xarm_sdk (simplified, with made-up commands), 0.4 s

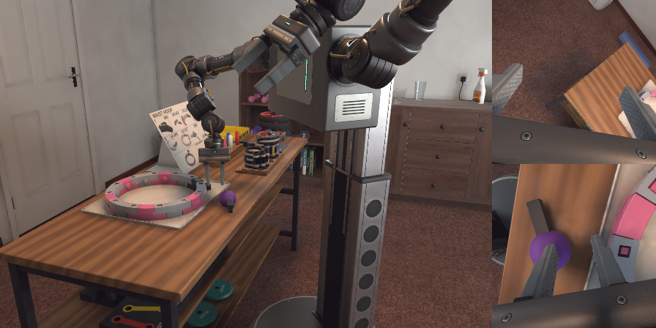R 309 -223 92, 10 36 -93, 96 -27 0, 38. L 419 376 522, 73 -16 -66, -3 -98 21, 110. Base. Camera 698 1062 597, -35 -88 -31, -93 37 0
right.set_servo_cartesian([309.2, -223.4, 91.5, -179.9, -22.0, 74.2])
right.set_gripper_position(294)
left.set_servo_cartesian([418.9, 375.6, 522.2, 162.6, -46.0, 10.9])
left.set_gripper_position(850)
base.move(0.0, 0.0, 0.0)

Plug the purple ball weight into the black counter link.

right.set_servo_cartesian([280.1, -156.8, 91.1, -180.1, -21.6, 79.4])
left.set_servo_cartesian([419.6, 376.3, 521.5, 162.5, -46.0, 11.0])
base.move(0.2, 0.0, 0.0)
